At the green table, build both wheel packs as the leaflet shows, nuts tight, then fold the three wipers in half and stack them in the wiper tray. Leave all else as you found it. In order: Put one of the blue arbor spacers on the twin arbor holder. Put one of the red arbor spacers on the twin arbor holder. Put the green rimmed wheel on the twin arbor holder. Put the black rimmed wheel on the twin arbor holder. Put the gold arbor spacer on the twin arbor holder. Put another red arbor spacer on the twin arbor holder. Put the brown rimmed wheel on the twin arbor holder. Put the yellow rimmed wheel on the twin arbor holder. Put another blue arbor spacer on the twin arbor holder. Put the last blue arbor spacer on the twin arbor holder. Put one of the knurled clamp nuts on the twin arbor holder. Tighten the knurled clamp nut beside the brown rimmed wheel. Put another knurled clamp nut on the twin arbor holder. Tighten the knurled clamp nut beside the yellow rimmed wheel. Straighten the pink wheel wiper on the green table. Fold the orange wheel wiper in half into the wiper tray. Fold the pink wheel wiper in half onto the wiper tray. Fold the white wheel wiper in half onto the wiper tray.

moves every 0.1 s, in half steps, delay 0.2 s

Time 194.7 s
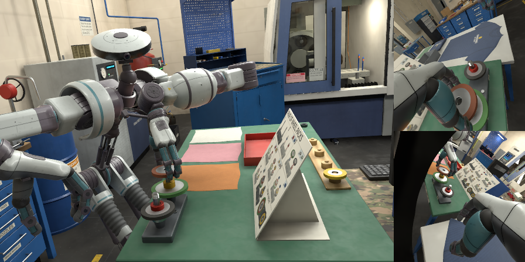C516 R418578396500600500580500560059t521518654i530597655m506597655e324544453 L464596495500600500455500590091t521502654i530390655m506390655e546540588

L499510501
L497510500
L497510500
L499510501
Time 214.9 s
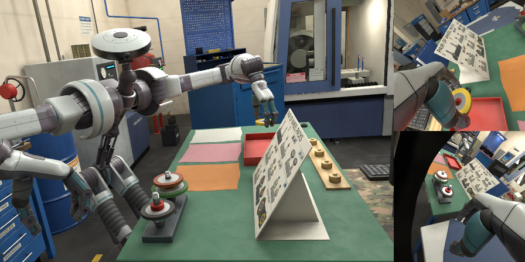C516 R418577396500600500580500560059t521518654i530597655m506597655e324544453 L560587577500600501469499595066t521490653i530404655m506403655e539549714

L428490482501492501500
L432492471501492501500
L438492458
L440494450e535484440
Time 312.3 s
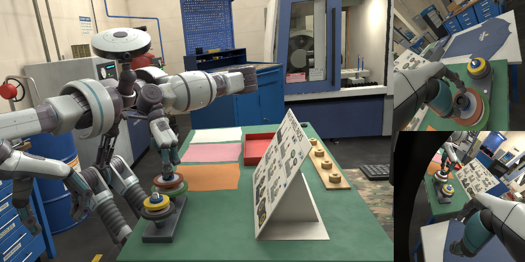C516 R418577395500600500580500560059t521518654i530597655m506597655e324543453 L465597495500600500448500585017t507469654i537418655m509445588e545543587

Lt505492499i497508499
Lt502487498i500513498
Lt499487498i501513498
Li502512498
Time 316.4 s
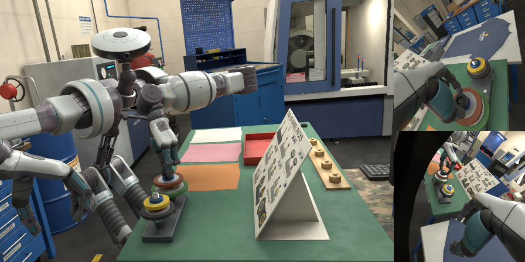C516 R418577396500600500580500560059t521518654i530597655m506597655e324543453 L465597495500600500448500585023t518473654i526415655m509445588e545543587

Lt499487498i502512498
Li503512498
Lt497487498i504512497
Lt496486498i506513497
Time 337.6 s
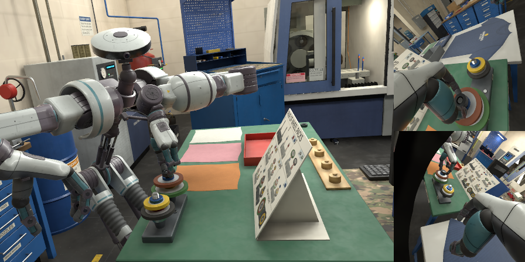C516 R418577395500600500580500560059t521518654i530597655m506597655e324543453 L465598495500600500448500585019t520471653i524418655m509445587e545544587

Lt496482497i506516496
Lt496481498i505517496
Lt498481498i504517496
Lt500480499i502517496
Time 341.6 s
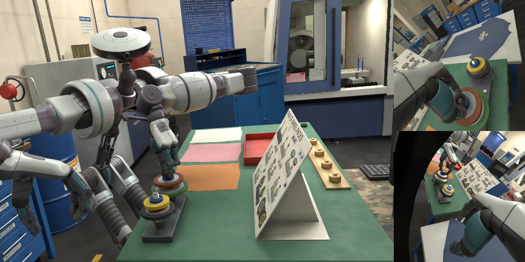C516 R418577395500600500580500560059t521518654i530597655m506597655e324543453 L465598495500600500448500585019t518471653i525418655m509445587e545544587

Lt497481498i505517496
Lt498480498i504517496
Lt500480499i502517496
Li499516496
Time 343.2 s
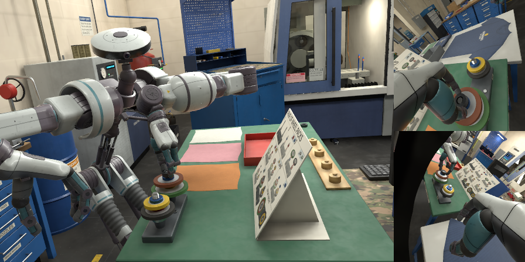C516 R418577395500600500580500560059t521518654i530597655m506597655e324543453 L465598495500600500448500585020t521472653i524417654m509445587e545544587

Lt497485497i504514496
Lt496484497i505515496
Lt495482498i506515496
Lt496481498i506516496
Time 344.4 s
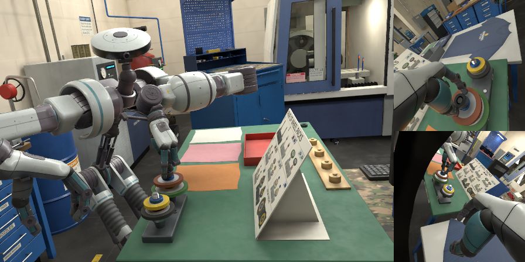C516 R418577395500600500580500560059t521518654i530597655m506597655e324543453 L465598495500600500448500585006t499462653i544426655m509445587e545544586

Lt516511500i486489500
Lt520510500i482491500
Lt514504500i486497500
Lt507495499i493506499
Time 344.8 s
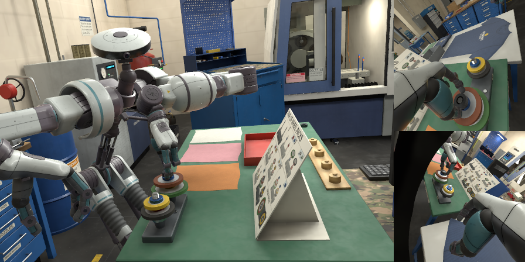C516 R418577396500600500580500560059t521518654i530597655m506597655e324543453 L465598495500600500448500585020t510471654i534416655m509445587e545544587

Lt503487498i499514498
Lt502484497i501515497
Lt499485497i502514497
Lt498485497i504514496
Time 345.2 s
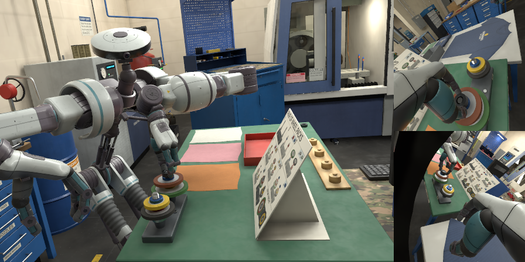C516 R418577395500600500580500560059t521518654i530597655m506597655e324543453 L465598495500600500448500585018t520471653i524418655m509445587e545544587

Lt497484497i505514496
Lt495483497i506515496
Lt494482497i506516496
Lt493480498i505517496
Lt494480498i503517496
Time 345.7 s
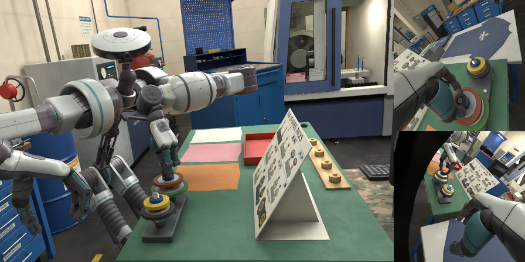C516 R418577396500600500580500560059t521518654i530597655m506597655e324543453 L465598495500600500448500585017t517470654i530420655m509445587e545544587

Lt496479498i501517496
Lt499479498i499517496
Lt491494499i504503500
Lt491497498i505498500
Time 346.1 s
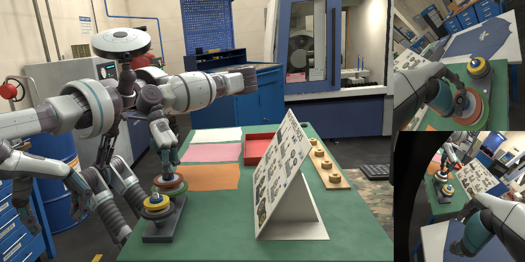C516 R418577396500600500580500560059t521518654i530597655m506597655e324543453 L465598495500600500447500585010t508466655i540426655m509445587e545544586

Lt493499498i503496500
Lt502505500i497492500
Lt512510500i488490500
Lt519511500i482490500
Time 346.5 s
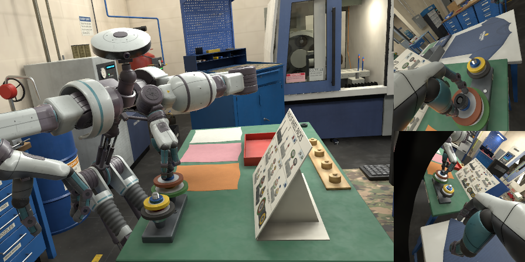C516 R418577395500600500580500560059t521518654i530597655m506597655e324543453 L465598495500600500448500585008t499463653i545425655m509445587e545544586

Lt517507500i484495500
Lt510499499i491502499
Lt505490498i498511498
Lt503485497i501515497
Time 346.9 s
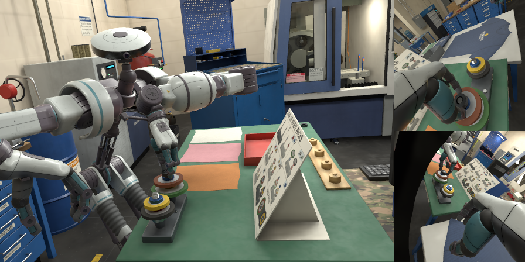C516 R418577395500600500580500560059t521518654i530597655m506597655e324543453 L465598495500600500448500585024t519474654i525414655m509445587e545544587

Lt499485497i502514497
Lt498485498
Lt497485498i504514497
Lt495484497i505514496
Lt494482497i507516496
Lt492481497i506517496
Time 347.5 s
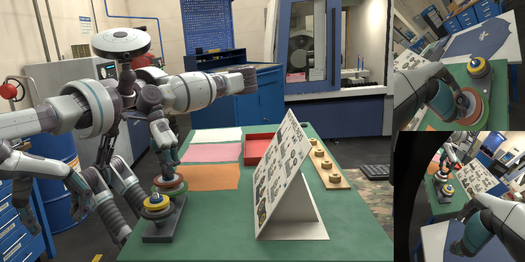C516 R418577396500600500580500560059t521518654i530597655m506597655e324543453 L465598495500600500448500585018t520470654i526418655m509445587e545544587

Lt492480498i505518496
Lt493479498i502517496
Lt495478497i500517496
Lt488492498i504502500
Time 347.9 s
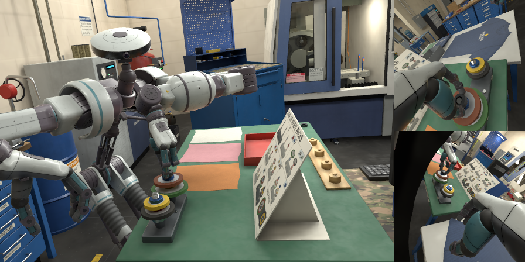C516 R417577395500600500580500560059t521518654i530597655m506597655e324543453 L464597495500600500448500585013t514468655i537424655m509445587e545544586

Lt486495497i505497500
Lt488497497i505496500
Lt499503499i501494500
Lt509509500i492491500
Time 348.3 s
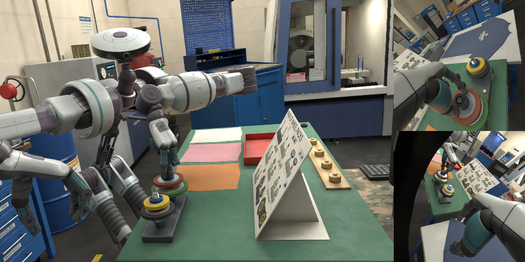C516 R418577396500600500580500560059t521518654i530597655m506597655e324543453 L465598495500600500448500585007t500463654i544426654m509445587e545544586

Lt517511500i484489500
Lt519509500i482492500
Lt513502500i488499500
Lt507493499i495508499
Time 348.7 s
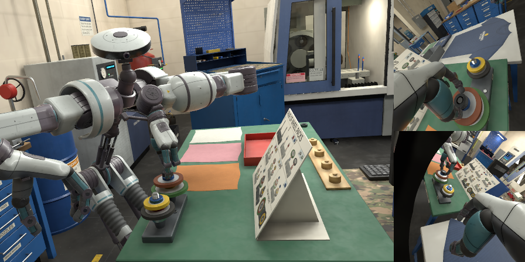C516 R418577396500600500580500560059t521518654i530597655m506597655e324543453 L465598495500600500448500585021t512472653i532415655m509445587e545544587

Lt503486498i499514498
Lt502484497i501514497
Lt498485497i502514497
Lt497485498i504514497
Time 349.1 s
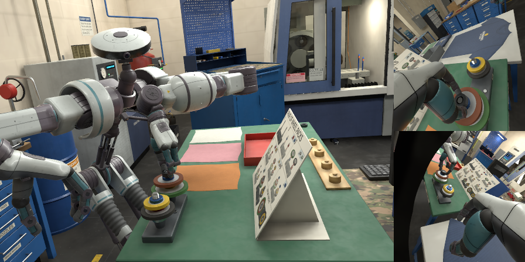C516 R418577395500600500580500560059t521518654i530597655m506597655e324543453 L465598495500600500448500585018t521471653i523419654m509445587e545544587

Lt495485497i505514496
Lt494483497i506515496
Lt492482497i506516496
Lt492480498i506517496
Lt492479498i504518496
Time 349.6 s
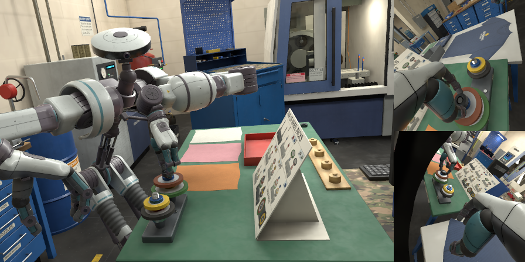C516 R418577396500600500580500560059t521518654i530597655m506597655e324543453 L465598495500600500447500585017t518470654i530419655m509445587e545544587

Lt494479497i501517496
Lt495479497
Lt487494498i505499501
Lt485497497i505495501
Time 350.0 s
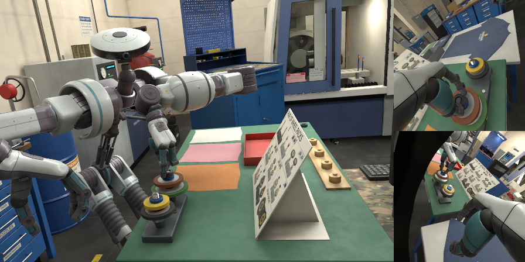C516 R417577396500600500580500560059t521518654i530597655m506597655e323543453 L463597495500600500448500585009t513466656i540429654m509445587e545544586

L510502498t490498497i503494500
Lt503506499i496491500
Lt514510500i487489500
Lt519510500i482491500
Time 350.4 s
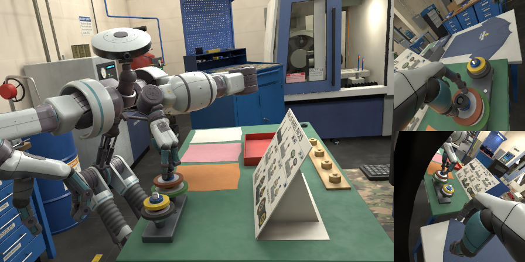C516 R418578395499600500580501560059t521518654i530597655m506597655e324543453 L465598495500600500448500585008t499464653i544424655m509445587e545544587

Lt516505500i485496500
Lt509497499i492504499
Lt504489498i498512498
Lt503484498i501515497
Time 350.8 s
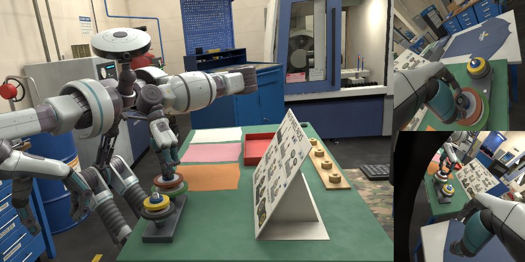C516 R418577395500600500580500560059t521518654i530597655m506597655e324543453 L465598495500600500448500585023t519473653i525414655m509445587e545544587

Lt499485498i502514497
Lt498485498i503513497
L500500500t496485497i504514496
Lt495484497i506515496
Lt494483497i507516496
Lt492481497i506517496
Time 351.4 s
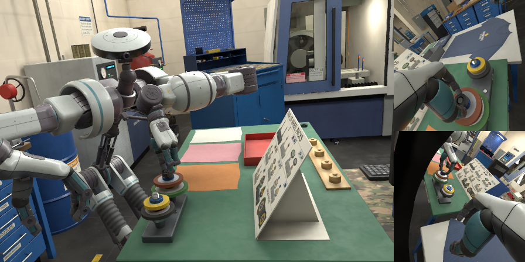C516 R418577396500600500580500560059t521518654i530597655m506597655e324543453 L465598495500600500448500585018t520470654i525419655m509445587e545544587

Lt492479498i504518496
Lt493479498i502517496
Lt494479497i499516496
Lt487493497i504500500
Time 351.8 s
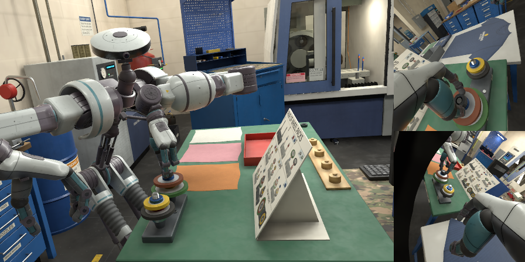C516 R417577395500600500580500560059t521518654i530597655m506597655e324543453 L464597495500600500448500585013t515468655i537424655m509445587e545544586

Lt485496497i505496500
Lt487497498i504495501
Lt500504499i499493500
Lt511509500i490490500
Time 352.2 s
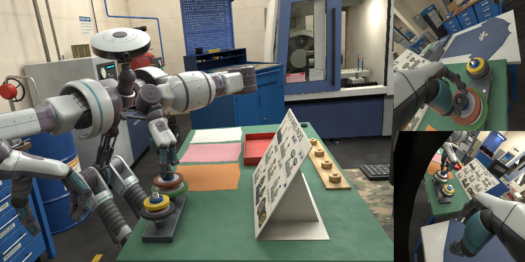C516 R418577396500600500580500560059t521518654i530597655m506597655e324543453 L464597495500600500448500585007t502464654i543427654m509445587e545544586

L497498500t518510500i483490500
Lt518509499i483493500
Lt512501499i489501499
Lt506492499i496509499
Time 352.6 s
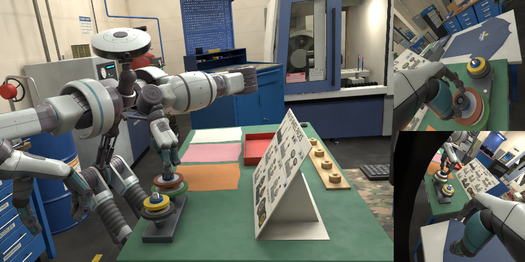C516 R418577396500600500580500560059t521518654i530597655m506597655e324543453 L465598495500600500448500585019t510471654i534416655m509445587e545544587

Lt503485498i500515498
Lt499485498i502514498
Lt498485498i503513497
Lt497485497i504514496
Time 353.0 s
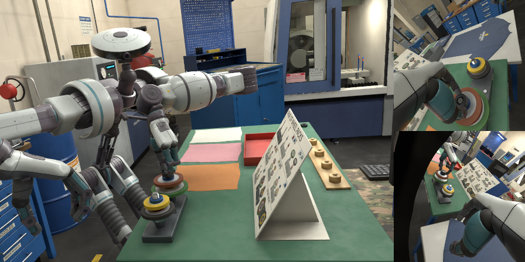C516 R418577395500600500580500560059t521518654i530597655m506597655e324543453 L465597495500600500448500585019t521471653i524419655m509445587e545544587

Lt495484497i505514496
Lt494483497i506515496
Lt492481497i506516496
Lt491480498i505518496
Lt492479498i503517496
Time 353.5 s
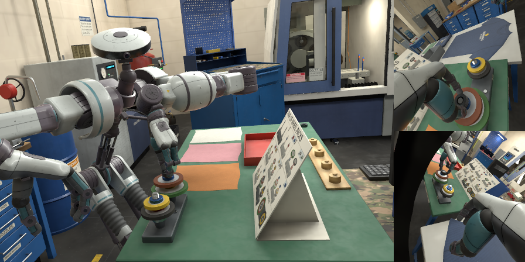C516 R418577396500600500580500560059t521518654i530597655m506597655e324543453 L465597495500600500447500585017t519470654i529419655m509445587e545544586

Lt494479497i501516496
Lt487492498i504503500
Lt487495498i505498501
Lt488496497i504495500
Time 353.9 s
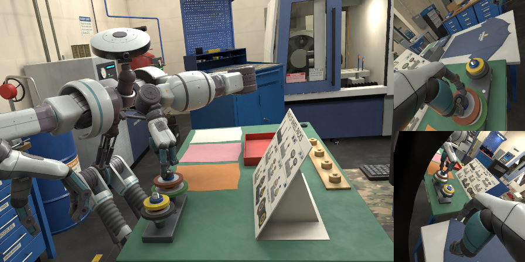C516 R417577396500600500580500560059t521518654i530597655m506597655e324543453 L464597495500600501448500585009t512466656i540429654m509445587e545544586

Lt497502499i501494500
L500498500t507508500i494491500
Lt516511500i486490500
Lt519510500i481492500
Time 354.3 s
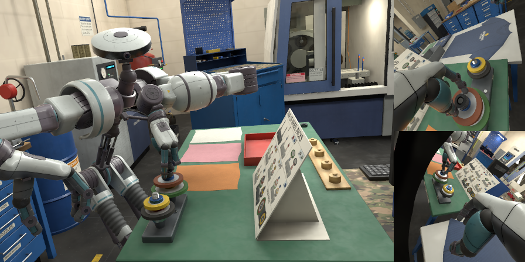C516 R418578395499600500580501560059t521518654i530597655m506597655e324543453 L465598495500600500448500585007t498463653i545424655m509445587e545544587

Lt514504500i486497500
Lt508495499i494506499
Lt503487498i499513498
Lt502484497i501515497
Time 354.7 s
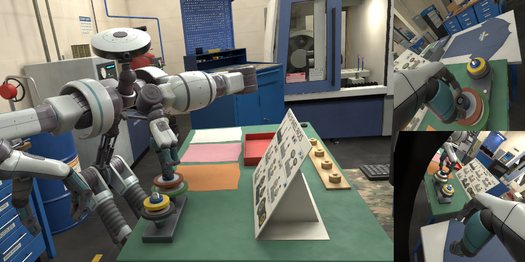C516 R418577395500600500580500560059t521518654i530597655m506597655e324543453 L465597495500600500448500585024t518474654i525414655m509445587e545544587

Lt498485497i502514497
Lt497485497i503513496
Lt496485497i505514496
Lt495483497i506515496
Lt493482497i506515496
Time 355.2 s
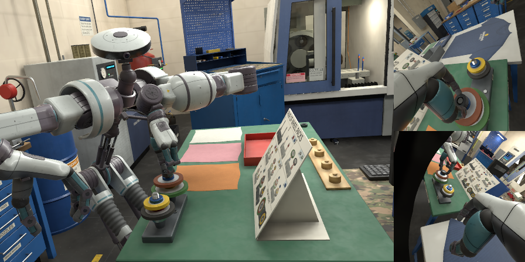C516 R418577395500600500580500560059t521518654i530597655m506597655e324543453 L465597495500600500448500585018t519470653i525419654m509445587e545544587

Lt492480497i506517496
Lt492479498i504518496
Lt493479498i502517497
Lt494479497i499515496
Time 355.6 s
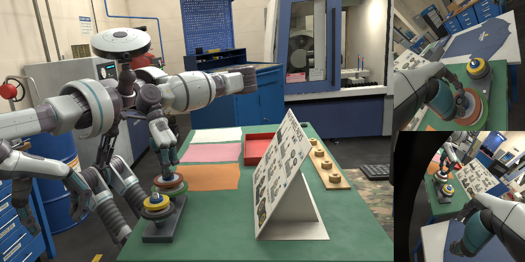C516 R417577395500600500580500560059t521518654i530597655m506597655e324543453 L464597495500600500448500585014t515468655i536423655m509445587e545544586

Lt487494497i505499500
Lt485496497i505495500
Lt488498498i504494501
Lt501505499i497492500
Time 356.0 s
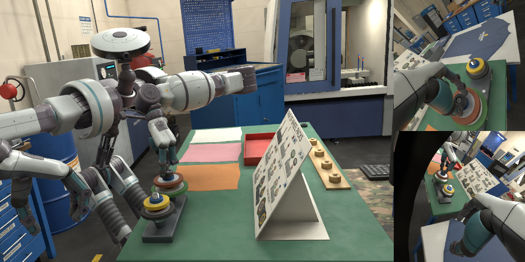C516 R417577396500600500580500560059t521518654i530597655m506597655e324543453 L464597495500600501448500585008t505465655i543429654m509445587e545543586

Lt512510500i488490500
Lt519510500i482490500
Lt517506500i484495500
Lt511499499i491502499
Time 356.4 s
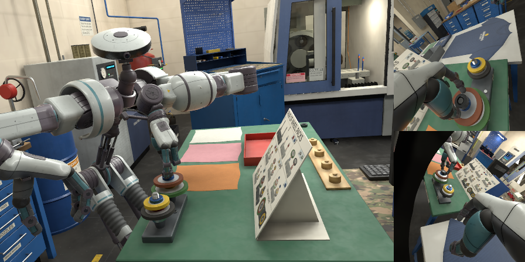C516 R418577395500600500580500560059t521518654i530597655m506597655e324543453 L465597495500600500448500585018t507470654i536417655m509445587e545544587

Lt505490498i497511498
Lt502485498i500515498
L500500500t499485498i502514498
Lt498485497i503513497
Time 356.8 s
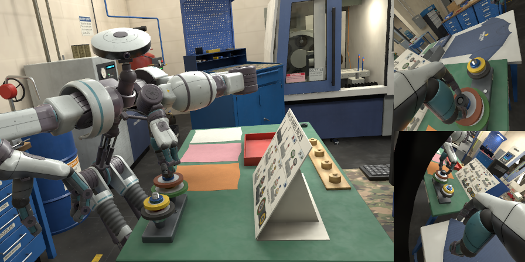C516 R418577395500600500580500560059t521518654i530597655m506597655e324543453 L465597495500600500448500585019t521471653i523418654m509445587e545544587

Lt497485497i505514496
Lt495484497i505514496
Lt493483497i506515496
Lt492481497i506516496
Lt491480498i505518496
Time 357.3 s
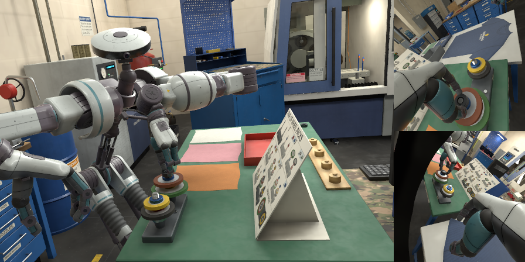C516 R418577396500600500580500560059t521518654i530597655m506597655e324543453 L465597495500600500448500585018t520470654i527419655m509445587e545544587

Lt493479498i503518496
Lt494479497i500516496
Lt497483498i499512497
Lt492489498i500504499
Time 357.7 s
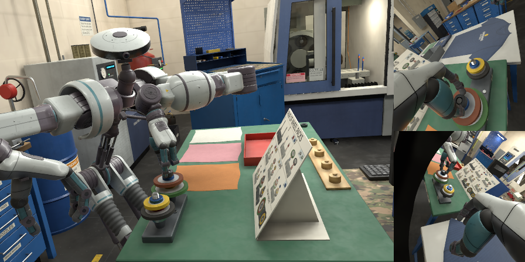C516 R417577395500600500580500560059t521518654i530597655m506597655e324543453 L464597495500600500448500585012t513468656i538425655m509445587e545544586

Lt487495497i504497500
Lt487497497i504495500
Lt498503499i500492501
Lt509509500i491489501
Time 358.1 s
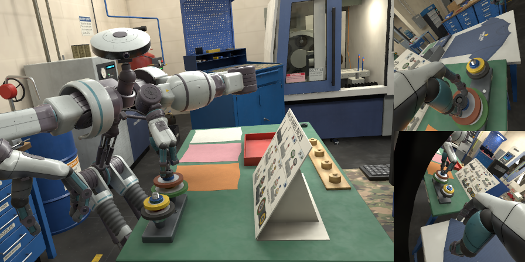C516 R418577396500600500580500560059t521518654i530597655m506597655e324543453 L464597495500600501448500585007t504465655i542429654m509445587e545544586

Lt517511500i483489500
Lt518508500i482493500
Lt499498500i501500500m500500501
Lt504499500i497498500m500500505
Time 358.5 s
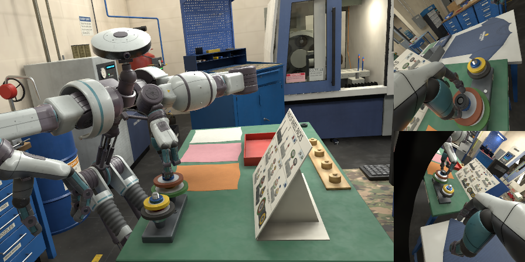C516 R418577396500600500580500560059t521518654i530597655m506597655e324543453 L465597495500600500448500585020t510471654i535416655m509445587e545544587

Lt505500499i496497500m500500505
Lt509496499i494502500
Lt505499499i496500500
L500502500t502503499i497497499
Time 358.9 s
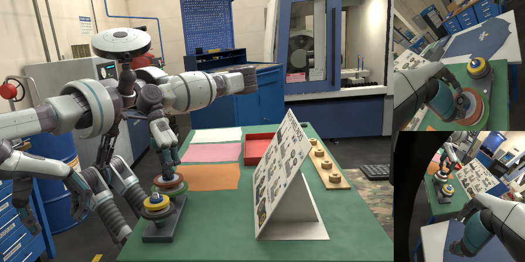C516 R418577395500600500580500560059t521518654i530597655m506597655e324543453 L465597495500600500448500585023t518473654i526412655m509445591e545544587

hold
Lt500503500
hold
Lt499500500
